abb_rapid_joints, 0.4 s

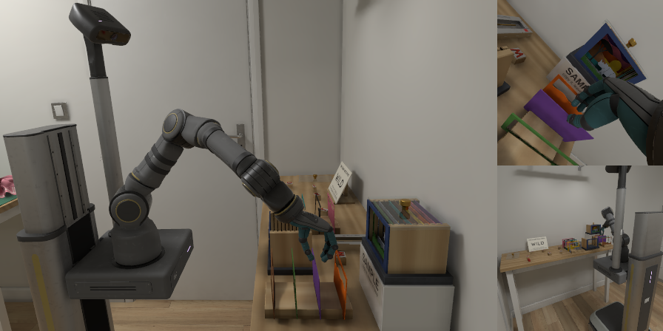R joints -14 34 -57 92 71 49 -71, 551 -194 921, 5 0 -100, 100 0 5, 14, tips 13 26 104, 20 52 106, 5 53 105. Torso joints 456. Base. Camera 465 -865 1296, -8 97 -24, 100 7 -5
MoveAbsJ [-13.6,34.4,-56.7,92.4,70.5,48.8,-70.7], vmax, fine, tool0;
g_MoveTo 13.9;
Set_thumb [13.0,26.0,104.5];
Set_index [19.9,52.4,105.6];
Set_middle [5.2,52.7,105.3];
Set_torso [456.0];
Set_base [0.0,0.0,0.0];

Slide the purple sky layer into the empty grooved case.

MoveAbsJ [-13.6,33.9,-55.8,95.3,72.0,46.8,-73.1], vmax, fine, tool0;
g_MoveTo 0.0;
Set_thumb [13.1,32.7,104.5];
Set_index [19.9,43.0,105.7];
Set_middle [5.2,44.6,105.3];
